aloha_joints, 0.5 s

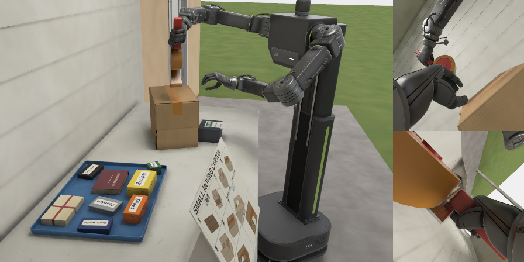R joints 103 43 -96 91 -84 27 79, 675 -94 512, 97 17 -19, -24 87 -43, 0, tips 30 53 87, 16 27 65, 5 25 64, -8 22 63, -19 25 63. L joints 56 17 -101 110 -46 -68 99, 472 -127 290, 73 -43 -54, -46 27 -84, 20, tips 13 -23 104, 17 -56 105, 3 -56 105, -10 -56 102, -23 -58 92. Torso joints 829. Base. Camera 1218 1291 746, -41 -82 -40, -90 44 1
[0.982, 0.301, -1.757, 1.912, -0.796, -1.189, 1.735, 0.25, 0.013, -0.023, 0.104, 0.017, -0.056, 0.105, 0.003, -0.056, 0.105, -0.010, -0.056, 0.102, -0.023, -0.058, 0.092, 1.798, 0.749, -1.671, 1.592, -1.471, 0.475, 1.382, 0.00, 0.030, 0.053, 0.087, 0.016, 0.027, 0.065, 0.005, 0.025, 0.064, -0.008, 0.022, 0.063, -0.019, 0.025, 0.063, 0.829, 0.000, 0.000, 0.000]

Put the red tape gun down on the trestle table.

[0.982, 0.313, -1.758, 1.920, -0.801, -1.187, 1.741, 0.26, 0.013, -0.023, 0.104, 0.017, -0.056, 0.105, 0.003, -0.056, 0.106, -0.010, -0.056, 0.102, -0.023, -0.058, 0.092, 1.807, 0.734, -1.676, 1.585, -1.476, 0.488, 1.395, 0.00, 0.028, 0.064, 0.078, 0.017, 0.037, 0.045, 0.005, 0.039, 0.047, -0.009, 0.034, 0.040, -0.019, 0.034, 0.037, 0.829, 0.005, 0.065, -0.048]
